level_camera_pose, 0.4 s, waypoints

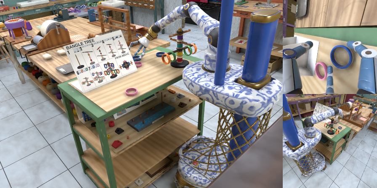R -100 651 1696, -70 69 -19, 67 72 17, 100, tips 0 -58 146, 51 29 147, -50 29 147. Base. Camera 1560, -4 51 86, 100 7 0
R475663674430569481567572517100t500500500i500500500m500500500 B500500500

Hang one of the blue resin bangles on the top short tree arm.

R475667674431570482568572517100i500501500
